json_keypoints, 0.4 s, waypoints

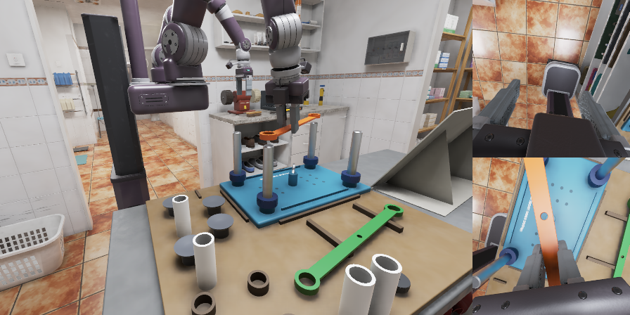R 268 -414 1075, 22 12 -97, 49 -87 0, 23. L 439 179 1137, 0 0 -100, 0 -100 0, 94. Base. Camera -108 -884 1192, 40 86 -32, 90 -43 -2
{"right": {"points": [241.2, -428.2, 1190.7, 257.2, -395.0, 1074.5, 278.5, -432.5, 1074.7]}, "left": {"points": [438.8, 179.1, 1256.8, 438.6, 122.3, 1136.7, 438.6, 236.3, 1136.9]}, "base": [0.0, 0.0, 0.000]}

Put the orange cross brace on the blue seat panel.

{"right": {"points": [241.8, -429.0, 1178.1, 264.1, -405.0, 1062.2, 274.0, -422.4, 1062.2]}, "left": {"points": [438.7, 180.0, 1256.6, 438.6, 123.0, 1136.6, 438.6, 237.0, 1136.6]}, "base": [-0.1, 0.0, 0.000]}
